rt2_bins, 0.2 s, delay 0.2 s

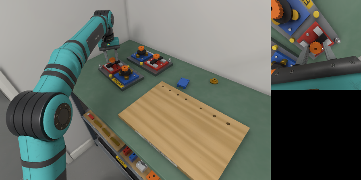R 676 623 76, 0 0 -100, -89 45 0, 44. Camera 359 -126 560, 38 63 -68, 81 -58 -8

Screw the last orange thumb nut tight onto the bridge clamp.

0 128 128 128 129 128 212 153
